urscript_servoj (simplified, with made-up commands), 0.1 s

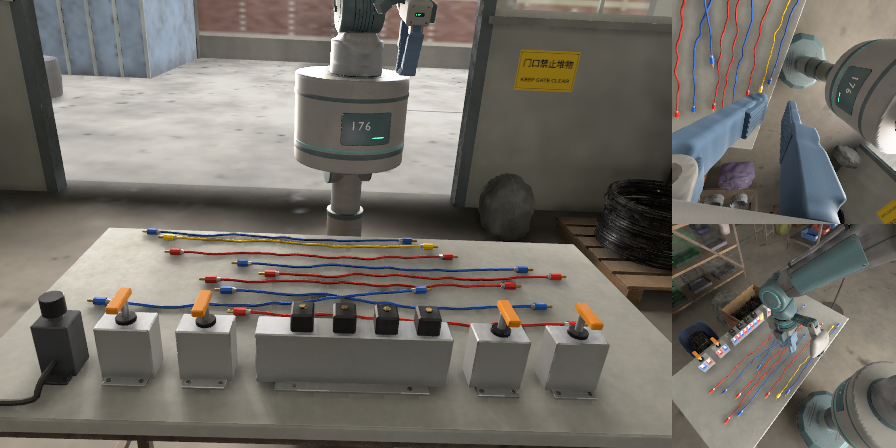R joints 3 17 118 1 57 -84, 431 -18 1243, -21 3 -98, -96 17 22, 22. Torso joints 424. Base. Camera 1482 -463 1369, -88 26 -40, 26 96 4
servoj([0.0554, 0.3039, 2.0558, 0.0194, 0.9970, -1.4694])
rq_move(194)
set_torso([0.424])
set_base([0.000, 0.000, 0.0000])

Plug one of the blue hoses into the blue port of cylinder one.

servoj([-0.0645, 0.3561, 1.9562, 0.0157, 1.0719, -1.5219])
